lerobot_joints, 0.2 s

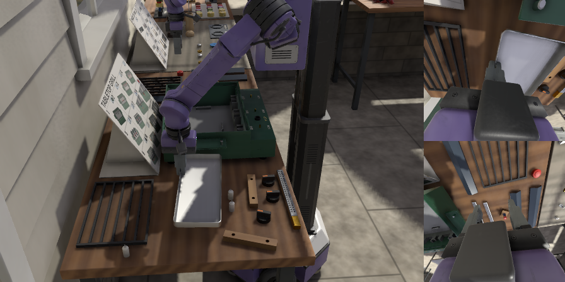R joints 147 43 21 125 -48 -63 66, 414 -245 196, 0 0 -100, 0 -100 0, 60. L joints 160 59 -22 111 -57 -47 -68, 371 482 89, 0 -1 -100, -100 3 0, 2. Torso joints 807. Base. Camera 275 1476 814, 0 -84 -53, -100 1 -2
{"right_j1.pos": 147.2, "right_j2.pos": 43.1, "right_j3.pos": 21.4, "right_j4.pos": 124.6, "right_j5.pos": -48.2, "right_j6.pos": -62.9, "right_j7.pos": 65.9, "right_grip.pos": 64, "left_j1.pos": 159.9, "left_j2.pos": 59.0, "left_j3.pos": -22.5, "left_j4.pos": 111.4, "left_j5.pos": -57.4, "left_j6.pos": -47.1, "left_j7.pos": -68.5, "left_grip.pos": 2, "t1.pos": 807.4, "forward.pos": 0.0, "left.pos": 0.0, "turn_left.pos": 0.0}

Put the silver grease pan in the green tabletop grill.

{"right_j1.pos": 147.2, "right_j2.pos": 43.4, "right_j3.pos": 21.2, "right_j4.pos": 124.6, "right_j5.pos": -48.6, "right_j6.pos": -62.8, "right_j7.pos": 65.7, "right_grip.pos": 64, "left_j1.pos": 169.2, "left_j2.pos": 45.0, "left_j3.pos": -26.5, "left_j4.pos": 117.0, "left_j5.pos": -40.6, "left_j6.pos": -49.3, "left_j7.pos": -75.3, "left_grip.pos": 0, "t1.pos": 808.3, "forward.pos": 0.0, "left.pos": 0.0, "turn_left.pos": 0.0}
